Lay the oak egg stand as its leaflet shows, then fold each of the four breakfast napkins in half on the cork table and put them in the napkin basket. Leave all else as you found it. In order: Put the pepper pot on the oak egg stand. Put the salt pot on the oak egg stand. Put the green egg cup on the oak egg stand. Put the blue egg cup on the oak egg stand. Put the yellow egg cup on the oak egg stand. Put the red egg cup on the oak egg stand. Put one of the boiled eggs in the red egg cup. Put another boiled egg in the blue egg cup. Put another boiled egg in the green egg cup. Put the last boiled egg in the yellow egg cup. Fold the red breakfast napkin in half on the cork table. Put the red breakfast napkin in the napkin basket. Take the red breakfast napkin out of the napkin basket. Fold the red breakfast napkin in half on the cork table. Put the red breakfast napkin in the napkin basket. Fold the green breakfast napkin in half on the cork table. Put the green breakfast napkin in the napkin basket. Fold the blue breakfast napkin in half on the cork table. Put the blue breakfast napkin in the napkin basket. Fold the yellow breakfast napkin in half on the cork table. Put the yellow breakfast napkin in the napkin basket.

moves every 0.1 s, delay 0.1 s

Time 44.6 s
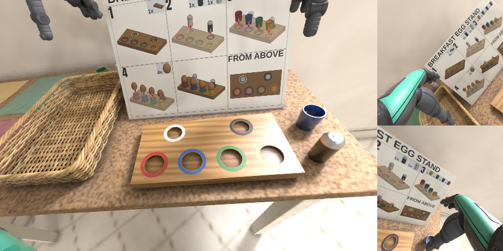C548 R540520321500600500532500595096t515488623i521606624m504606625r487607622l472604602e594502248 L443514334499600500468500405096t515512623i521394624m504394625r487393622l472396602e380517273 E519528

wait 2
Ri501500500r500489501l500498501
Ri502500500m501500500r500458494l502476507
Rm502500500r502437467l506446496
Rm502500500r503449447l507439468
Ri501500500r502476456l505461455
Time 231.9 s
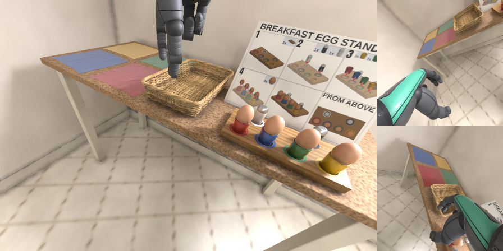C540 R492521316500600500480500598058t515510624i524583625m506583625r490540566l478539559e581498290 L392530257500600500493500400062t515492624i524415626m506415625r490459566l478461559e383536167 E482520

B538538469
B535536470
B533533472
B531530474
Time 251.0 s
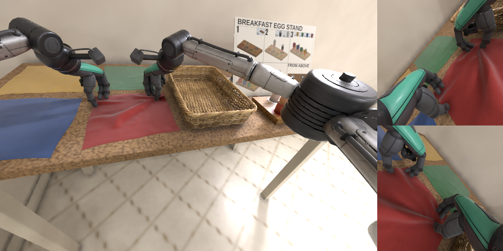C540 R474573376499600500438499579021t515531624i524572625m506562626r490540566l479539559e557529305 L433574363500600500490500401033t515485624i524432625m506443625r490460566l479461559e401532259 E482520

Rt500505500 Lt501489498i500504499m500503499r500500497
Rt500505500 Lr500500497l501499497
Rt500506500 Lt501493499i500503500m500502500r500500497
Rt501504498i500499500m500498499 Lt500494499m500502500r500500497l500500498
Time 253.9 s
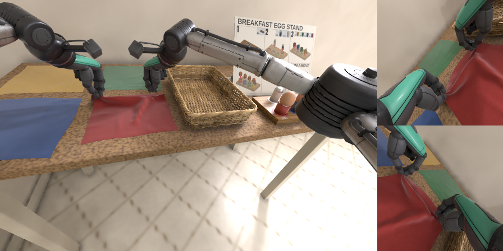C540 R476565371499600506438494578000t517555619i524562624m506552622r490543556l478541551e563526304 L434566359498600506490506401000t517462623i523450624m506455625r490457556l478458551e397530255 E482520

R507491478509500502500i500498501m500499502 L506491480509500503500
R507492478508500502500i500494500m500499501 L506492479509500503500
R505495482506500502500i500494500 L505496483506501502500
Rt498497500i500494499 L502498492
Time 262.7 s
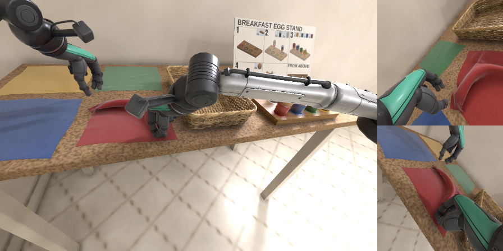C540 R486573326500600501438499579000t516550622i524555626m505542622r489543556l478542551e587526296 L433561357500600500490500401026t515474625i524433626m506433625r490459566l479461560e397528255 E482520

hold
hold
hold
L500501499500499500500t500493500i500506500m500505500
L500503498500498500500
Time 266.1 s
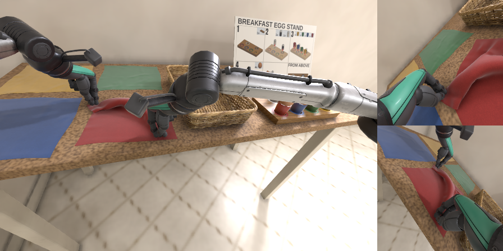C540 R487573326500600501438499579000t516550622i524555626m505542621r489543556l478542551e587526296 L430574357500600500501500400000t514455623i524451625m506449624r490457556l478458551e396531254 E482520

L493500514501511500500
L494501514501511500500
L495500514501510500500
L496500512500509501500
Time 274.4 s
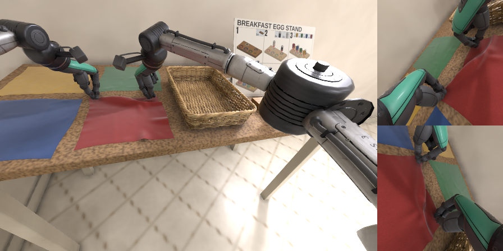C540 R472573376524597507432512572000t518549621i525554625m507544622r490542558l479541553e544526305 L426574367500600500476500403000t514455623i523452625m506448624r490457556l478459551e404533261 E482520

R506503506t500518492r500501498
R508503508
R509503508
R508503507t500518491
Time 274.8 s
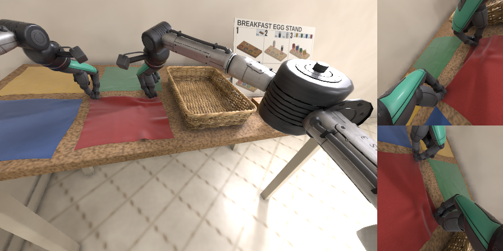C540 R473573378524597507431512572000t518550622i526554625m506543622r490543556l478542551e544527305 L426574367500600501476501403000t514455623i523452625m506448625r490457556l478459551e404533261 E482520

R507503507
R506503506
R505503504m499496498
hold
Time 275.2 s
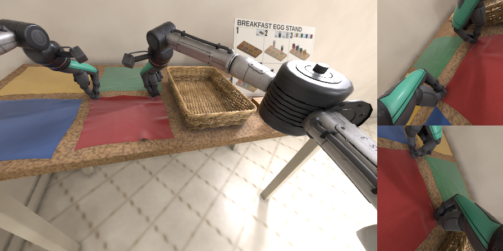C540 R475572380524597507431512572000t518551622i526554626m506542621r490543556l478542551e544527305 L426574367500600501476501403000t514455623i523452625m506448625r490457556l478459551e404533261 E482520

hold
hold
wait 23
R501495500499499500500 L499497500500501500500
R500485497499497502500 L499490499500502500500
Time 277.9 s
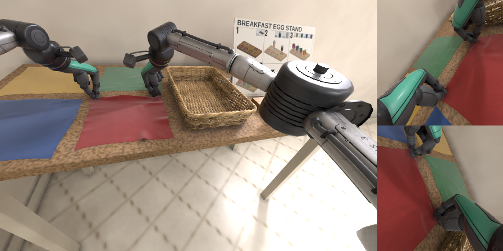C540 R476572380524597507431512572000t517551622i526554626m506542621r490543556l478542551e545527305 L426574367500600500476501403000t514455623i523452625m506448625r490457556l478459551e404533261 E482520

R498473493498494504500 L499481497500503500500
R496467487497493504500e505486499 L500476494500504500500l500500499
R492472480497491504500 L499474488500505500500
R488481473497489503500t500515493i496488495m500499499 L497477482500505500500
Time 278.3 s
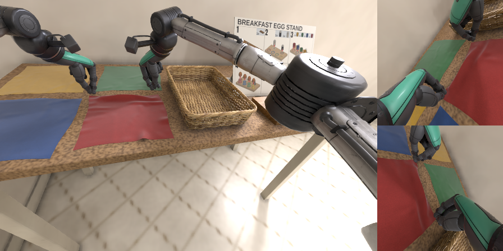C540 R475564378520598506427511567000t517551622i525555626m506542621r490543556l478542551e547523304 L425569366500600500473500404000t514455623i523452625m506448625r490457556l478459551e404531260 E482520

R485490466497487503500t499507496i497492497m500502501r499501498l500501498 L497485483500508500500i498505497
R483495460497485502500t498499499i498496499m500505503 L498492487500511500500
R482498455497484502500t497494501i499498500m500507504r500500499l500500499 L498497485499512500500t502492497i499504498m500504498r500499499l500499500
R480498453497484502500t497495501m500507504r500499502l501499502e508500500 L496497481499512500500t501500500i501500500m499500500e488500489
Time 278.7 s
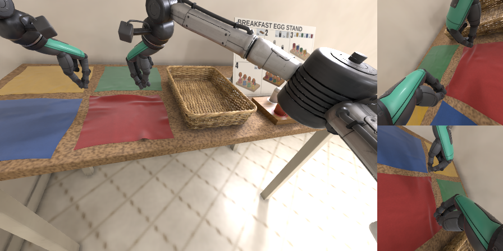C540 R468557363514599506414509550000t517551621i525555626m505542621r490544555l478543550e552522305 L424560359500600501461501408000t514454623i523451625m506448625r490457556l478459550e399529256 E482520

R480498453498485502500r500498504l501498504e504498500 L495496477500512500500r500500502l501500502e485500486
R480497452498485501500i499498499r500498504 L494495475500512500500t501500499r500501503l501501503e485501484
R480497452497485501500m500505503r500499503l501499503 L495495474500512500500r500502504l501502503
R480498452497485502500 L495496475499512499500l501501502
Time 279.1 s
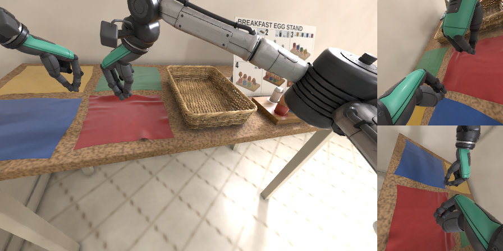C540 R460556343510599506405508529000t517548622i525555626m505544622r490542558l478541553e555522304 L422559350499600501445500417000t514455623i524450625m505447625r490457557l478458552e393530250 E482520

R480499453497485502500r500500501 L495496475499512499500
R480498454498485502500 L495496475499512500500r500500501l500500501
R479497453498485502500m499505503 L495495474500512500500t501499500l500500501
R480497453498485502500e485501500 L495495474500512500500
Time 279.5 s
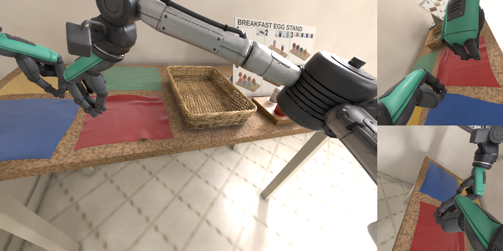C540 R450555322507600505400506506000t517549622i525556626m505544622r490542560l479540554e552524305 L420557339500600501431500428000t514456623i524450625m505447625r490458560l479460554e387531244 E482520

R480497453497485502500e484499499 L494495475499512500500
R480498453497485502500t498497500e482499498 L495496475499512500500
R480497453498484502500 L495495475500512500500
R481498454498485501500 L495495475500511500500
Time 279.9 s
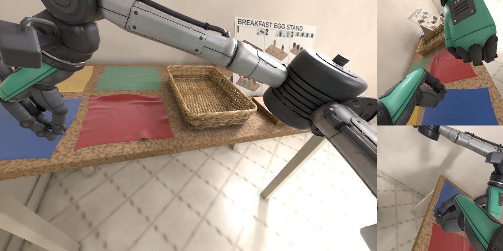C540 R441554302503600503401503483000t516548621i525555626m504545623r490542560l479540554e545523304 L417555328500600501419500442000t514456623i524450625m505447625r490458560l478460555e383532237 E482520

R483498459498487501500 L496496478499510500500
R485498466498489502500 L496497482499509499500
R489498474498492502500 L497498486499507500500
R492499482499494501500t499497501 L498498490499505500500
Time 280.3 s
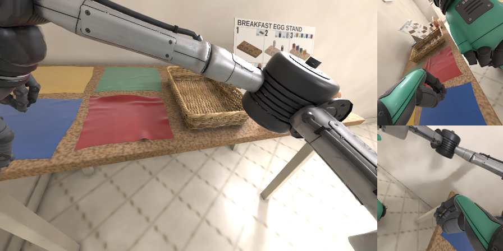C540 R433554284501600502407501464000t516548621i525555626m504545623r490542560l479540554e535525303 L415554319500600501411500455000t514456623i524450625m505447625r490458560l478460555e380533232 E482520

R496499490 L500498495m501502500
hold
Lm501502499
Lm500501499
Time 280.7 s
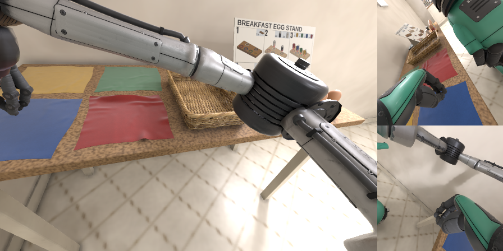C540 R431553279500600501409500459000t516547621i525555626m504546624r490542560l479540554e532526302 L415553316500600500409500459000t514456623i524450625m506447626r490458560l478460555e380533231 E482520

hold
L500499499t501505501i502493502m499504497
Lt500521504i502477504m499511484r500501501
Ri499498500 Lt498541503i496456502m499513467r500501503l501500501
Ri499498499 Lt500547500i493455498m501507460r500502503l501501503
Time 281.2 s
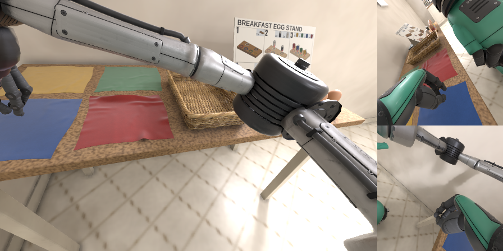C540 R431553279500600501409500459000t516547621i525555626m504546624r490542560l479540554e532526302 L415553316500600500409500459007t515468626i527435629m505456615r490459561l478460555e380533231 E482520

Lt501535497i493469495m501499469r500502503
Lt502521496i495484496r500500502l500501503
Lt500508498i495494498m500499495r500500502
Lm500499497l500500502
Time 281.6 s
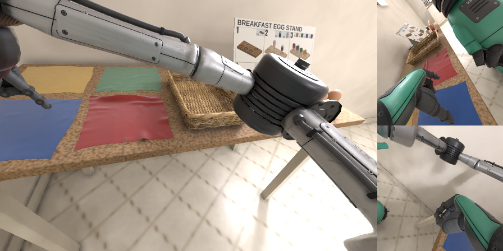C540 R431553279500600501409500459000t516547621i524555626m504546624r490542560l479540554e532526302 L415553316500600500409500459067t515509624i519396625m506458578r490461564l479461558e380533231 E482520

Rt499500500 Lt500501500r500500501
Rt498493502i501506502m500501499 Lm500499498
Rt498479505i500522504m499494488r500500501
Rt497458505i495540501m500492467r500499503l500500502
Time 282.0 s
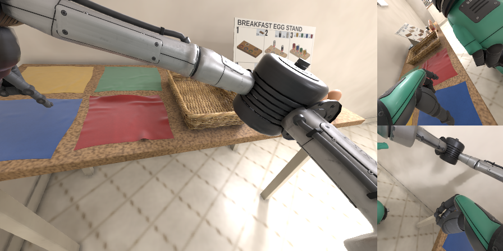C540 R431553279500600501409500459000t517546621i525558627m505545623r490542560l479540554e532526302 L415553316500600500409500459072t515512623i515394624m506457575r490460566l479461560e380533231 E482520

Rt496451502i491542496m499498459r500499505l501499504
Rt499459497i492524496m501505467r500499505l500499504
Rt501476496i496514496r500500502l500499503
Ri498506498m501502496r500500501
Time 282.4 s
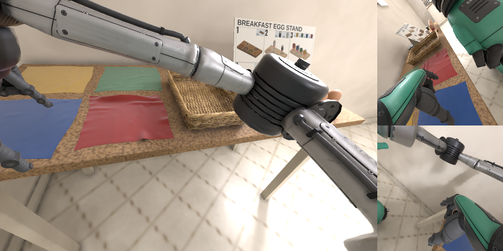C540 R431553279500600501409500459063t514494624i517601625m504542578r490540565l479539558e532526302 L415553316500600500409500459072t515512623i515394624m506457574r490460566l479461560e380533231 E482520

Rm501501498
Rr500500501
B502498499
Ri499500500m501500499 B507494496
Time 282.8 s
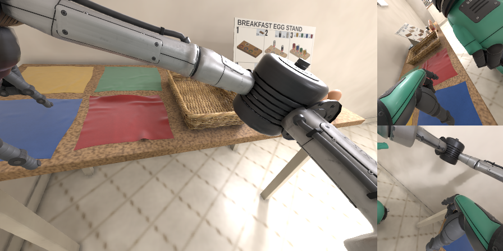C540 R431553279500600501409500459073t515487623i516606624m506544575r490540566l479539559e532526302 L415553316500600500409500459072t515512623i515394624m506457574r490460566l479461560e380533231 E482520

B513488491
B519483487
B524478484
B528475481
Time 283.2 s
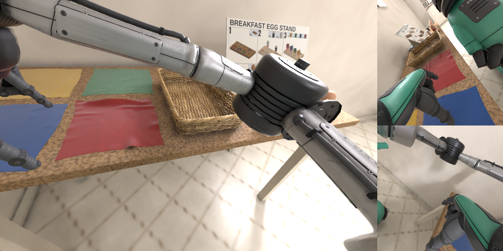C540 R431553279500600501409500459073t515487623i515606624m506544574r490540566l479539559e531526301 L415553316500600500409500459072t515512623i515394624m506457574r490460566l479461560e379533229 E482520

B530472479
B531471479
B530472480
B528475481
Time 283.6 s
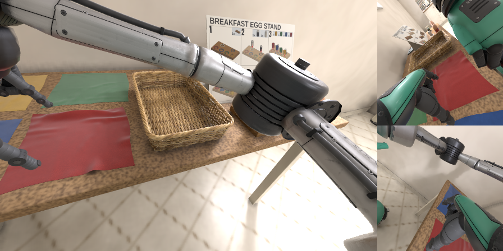C540 R431553279500600501409500459073t515487623i515606624m506544574r490540566l479539559e531526300 L415553316500600500409500459072t515512623i515394624m506457574r490460566l479461560e378533228 E482520

B524478483
B519482486
Rt500501500 B514487490
B508493495
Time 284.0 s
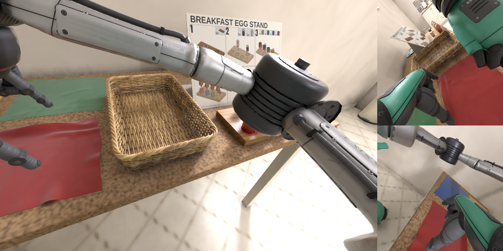C540 R431553279500600500409500459073t515487623i515606624m506544574r490540566l479539559e532525302 L415553316500600500409500459072t515512623i515394624m506457574r490460566l479461560e380533231 E482520

hold
hold
hold
hold
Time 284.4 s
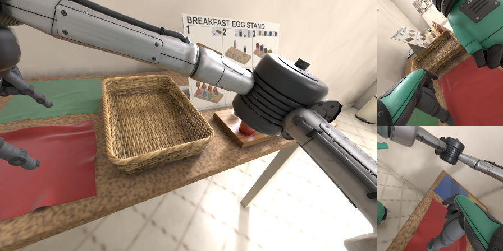C540 R431553279500600501409500459072t515488623i515606624m506544574r490540566l479539559e533526302 L415553316500600500409500459072t515512623i515394624m506457574r490460566l479461560e380533232 E482520

hold
Re501496500
Re503482498
Re505471496
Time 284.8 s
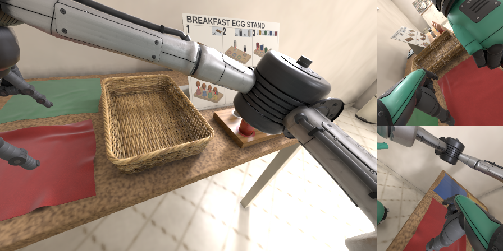C540 R431553279500600501409500459072t515488623i515606624m506544574r490540566l479539559e533525302 L415553316500600500409500459072t515512623i515394624m506457574r490460566l479461560e380533231 E482520

Re506467494
Re505470493
Re503469491
Re503471489
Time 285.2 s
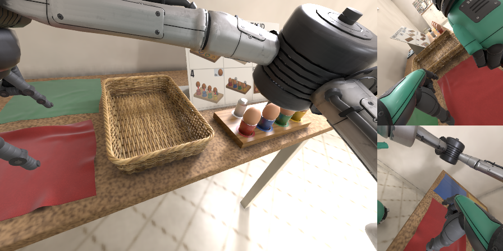C540 R431554279500600501409500459072t515488623i515606624m506544574r490540566l479539559e535512300 L415553316500600500409500459072t515512623i515394624m506457574r490460566l479461560e380533231 E482520

hold
hold
hold
hold
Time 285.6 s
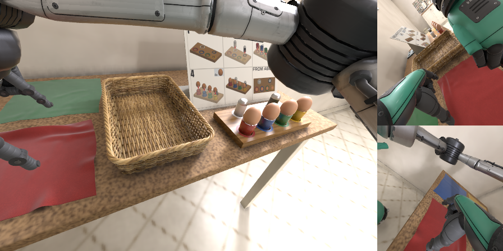C540 R431553279500600501409500459072t515488623i515606624m506544574r490540566l479539559e536505297 L415553316500600500409500459072t515512623i515394624m506457574r490460566l479461560e380533231 E482520

hold
hold
E510502
E535506
E568513
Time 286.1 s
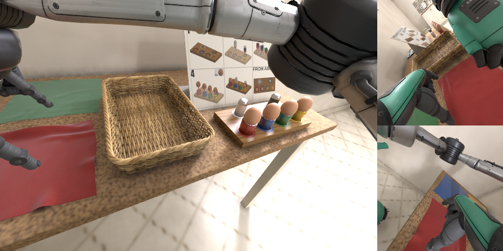C540 R431553280500600501408500460072t515488623i515606624m506544574r490540566l479539559e536505297 L415553316500600500409500459072t515512623i515394624m506457574r490460566l479461560e380533232 E482520

E598519
E614523
E613523
E594519
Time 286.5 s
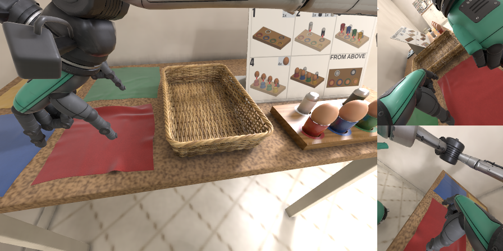C545 R452551299500600501400500492072t515488623i515606624m506544574r490540566l479539559e557503281 L449551339500600500400500491072t515512623i515394624m506457574r490460566l479461560e388531270 E503524

E561512
hold
hold
hold
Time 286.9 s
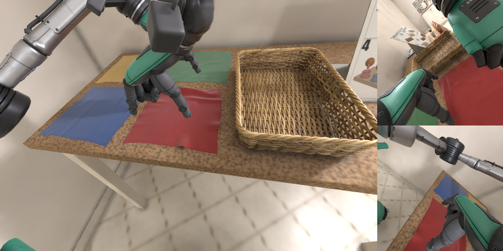C547 R476550310500600501402500522072t515488623i515606624m506544574r490540566l479539559e570502261 L485550349500600500402500522072t515512623i515394624m506457574r490460566l479461560e406530302 E521528

hold
hold
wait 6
R500502500t500509502i500497501 L500502500t500496502i500507502
R500506501i500492502 L500506501t500493502i500510502
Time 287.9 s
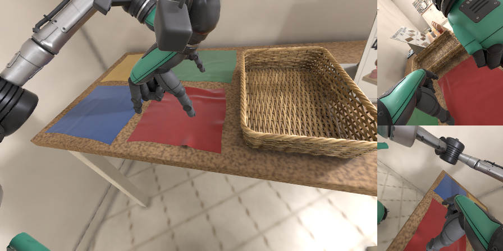C547 R477550310500600501403500523072t515488623i515606624m506544574r490540566l479539559e571502260 L486550349500600500403500523071t515512623i515395624m506457574r490460566l479461560e407530303 E522528

R501510502t500508502i500497501e500502501 L500510501t500494501
R501512502t501518501i501486503m500499498r500500498l500500498e500502501 L501513501t500495500
R500514502t500501500i500496500m500499500r500499500l501500500e499505503 L501516502t500496500
R501517503t500508501i500488502m500500499r500500499l500500499e500508504 L501518503t500496501i500505501m500500499
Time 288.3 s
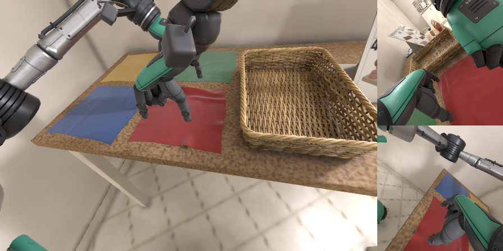C547 R477555311500600501403500523050t515504625i515595627m506544573r490540565l478539559e571503261 L487555349500600500403500523058t515504625i515404626m506457574r490460566l479461560e407531303 E522528

R501517503t500492499i500503499m500500501r500500501l500500501e500509503 L500518503t500499500i500500499m500499500
R501518502499500500500t500495499i500503499l500500501e501509503 L500520501t500495500i500504500m500500499l500500499
R500517502e500506502 L501518501t500491501i500507501m500500497r500500498l500500497
R500517502 L501518501t500501500i500497500m500500501r500499500l501500500
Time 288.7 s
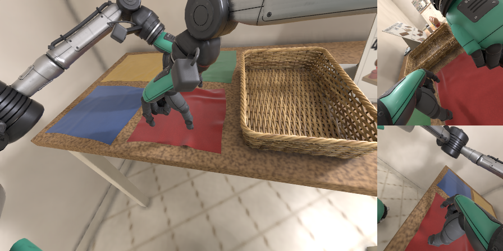C547 R478562312500600500403500523054t515500625i515594626m506543574r490540566l478539559e571506262 L487562350500600500403500523054t515501625i515407626m506456574r490460566l479461559e406534302 E522528

R500515501 L500515500m500500501l500500501
R501513499 L500514499t500506499
R500509499 L500510500r500500501l500500501
R500507500 L500507500
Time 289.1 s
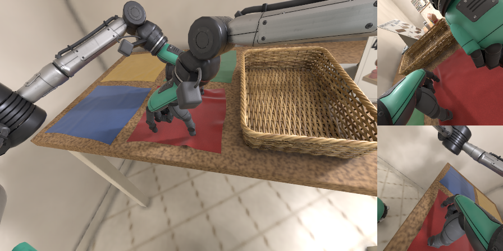C547 R478569312500600500403500523057t515498624i515596625m506543574r490540566l479539560e570509263 L487570350500600500403500523056t515502625i515404626m506456574r490459566l478461559e406537302 E522528

hold
L500501499500500501500
hold
L500500500
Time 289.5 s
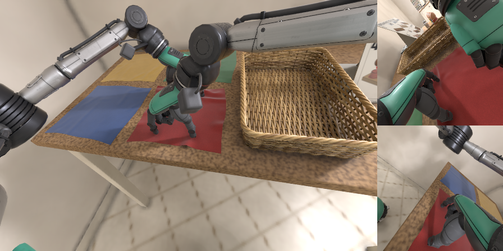C547 R478570312500600500403500523057t515498624i515596625m506543574r490540566l479539560e570510264 L487571351500600500403499523057t515502625i515404626m506456574r490460566l479461560e405537302 E522528

hold
hold
R500501500 L500501500
R500502500 L500502500
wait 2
Rt500505500i500495500 Lt500496500i500505500
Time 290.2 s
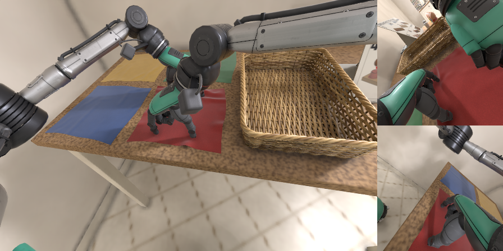C547 R478571313500600500403500523054t515499624i515595625m506543574r490540566l479539560e571510264 L487571351500600500403500523056t515502624i515405625m506456574r490460566l479461560e406537302 E522528

hold
Rt500505500i500495500 Lt500495500
Rt500505500i500494500 Lt500494500i500506500
Rt500506500i500493500 Li500506500
Rt500506500i500493500 Lt500494500i500507500
Rt500506500i500493500 Lt500494500i500507500
Rt500506500i500493500 Lt500494500i500507500
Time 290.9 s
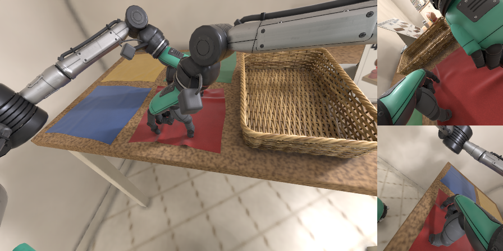C547 R478571313500600500403500523048t515504624i515590625m506543574r490540566l479539560e570510264 L487571351500600500403500523051t515498624i515409625m506456574r490460566l479461560e406537302 E522528

Rt500506500i500492500 Lt500494500i500507500
Ri500493501 Lt500493501i500508501
Rt500505501i500493501
Rt500505500
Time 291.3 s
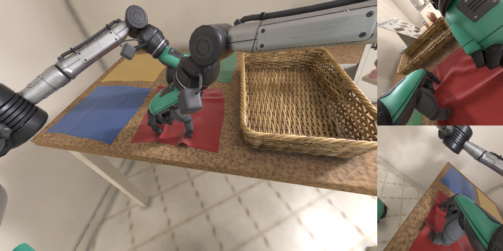C547 R478571313500600500403500523041t515509624i515585625m506543574r490540566l479539560e570510264 L487571351500600500403500523045t515495624i515413625m506456574r490460566l479461560e406537302 E522528

Lt501496500
Lt501497500
Rt501503500
Rt501503500 Lt501497500
Rt500503500 Li501500500
Rt500504500
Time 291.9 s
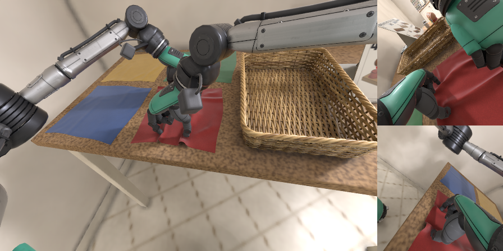C547 R477570313500600500403500523034t515514624i514584626m506543574r490540566l479539560e571510264 L487571351500600500403500523042t515493625i515414625m506456574r490460566l479461560e406537302 E522528

Rt500504500 Lt500496500
Ri501501500
Rt500504500
Lt500499500i500502500
R500502500500499500500t500504500 Lt500494500i500507500m500500499r500500498l500500499
Lt501489500i501511500m500500497r500500497l500500497
R500502500500500500500t500499500 Lt501488500i501512500l501500497
Rt500504500i500495500r500500499l500500499 Lt501488499i501512499m500500497r500500497
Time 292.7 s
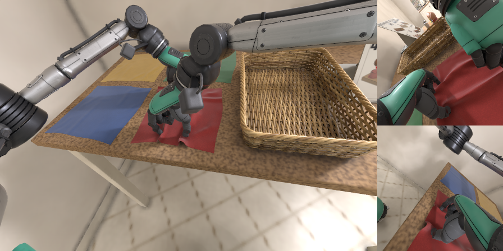C547 R478570313500600500403500523033t515517624i515585625m506543574r490540566l479539560e571510264 L487571351500600500403500523039t515490625i515416625m506456573r490460565l479461559e406537302 E522528

Rt500508499i500491500m500500497r500500497l500500498 Lt501489499i501511499m500500497r500500497l501499498
Rt501511498i501488499l501500497 Lt501489499i501511499m500500497l501500498
Rt501512498i501489499m500500497r500500497 L500503500t501489499i501509499m500500497r500500497l500500498
Rt500509499i501488499m500500497r500500497l501501497 Lt501488498i501508499m500500497l500500498
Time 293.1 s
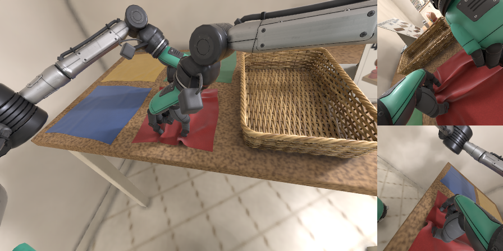C547 R478570313500600500403500523025t515522624i515581625m506543572r490540564l479539558e571510264 L487571351500600500403499523024t515482624i516428625m506456569r490460561l479460556e406537302 E522528

R501502500t500507499i501491499m500500497r500500497 Lt500488498i500507499m500500497r500500497l500500498
Rt500506499i501491499m500500497r500500497l500500498 Lt501488498i500505499m500500497l500499498
Rt500506499i500491499m500500497r500500497l500500498 Lt501490498i500505499m500500497r500499498l500499498
Rt500505499i500493499m500500497l500500498 Lt500493499i500505499m500499498
